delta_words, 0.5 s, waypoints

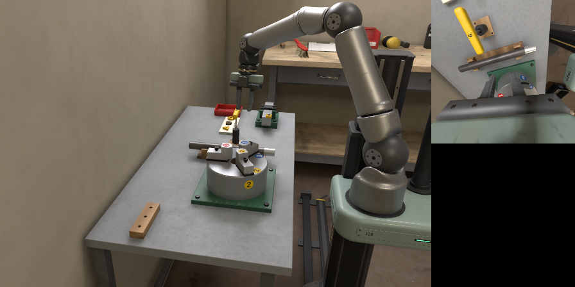R 103 472 1275, -8 98 -20, 92 0 -39, 32. Base. Camera 677, 0 44 90, 100 0 0

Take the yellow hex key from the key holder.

R left 21 down 21 away 96 tipaway 11 ccw 11 tipright 3 B500500500
